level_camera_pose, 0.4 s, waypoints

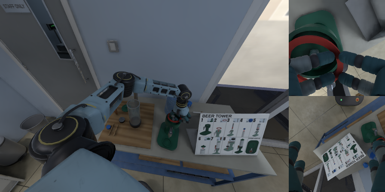R 349 92 23, 0 100 0, -75 0 66, 112, tips 19 -66 131, 19 66 131, -19 66 131, -19 -66 131. L 229 542 358, 13 99 -11, 78 -17 -61, 5, tips 19 10 109, 19 -11 108, -19 -10 108, -19 10 108. Base. Head 41 42. Camera 745, 0 68 74, 100 0 0
R587523256500600500425500566112t500500500i500500500m500500500r500500500 L557636340513599489578483439005t500500500i500500500m500500500r500500500 B500500500 E500500

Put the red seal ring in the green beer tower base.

L557638340513599489578483439000t500498499i500505496m500503498r500498498 E499500
